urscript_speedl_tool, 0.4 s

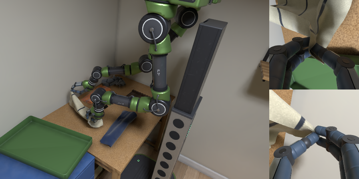R -355 754 1115, -89 45 -5, -45 -90 -3, 0, tips 0 0 143, 12 10 146, -12 10 147. L -189 800 890, -46 78 42, 59 62 -51, 0, tips 0 2 144, 12 -8 144, -12 -7 148. Base. Camera 939, 7 52 85, 99 -13 0

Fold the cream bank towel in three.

speedl(in_tool([0.010, -0.007, 0.006, 0.00, 0.02, -0.01]), a=5) # right
rq_move(255) # right
set_thumb([0.000, 0.000, 0.000]) # right
set_index([0.000, 0.000, 0.000]) # right
set_middle([0.000, 0.000, 0.000]) # right
speedl(in_tool([-0.020, 0.013, 0.013, -0.06, -0.02, -0.02]), a=5) # left
rq_move(255) # left
set_thumb([0.000, 0.000, 0.000]) # left
set_index([0.000, 0.000, 0.000]) # left
set_middle([0.000, 0.000, 0.000]) # left
set_base([0.000, 0.000, 0.000])
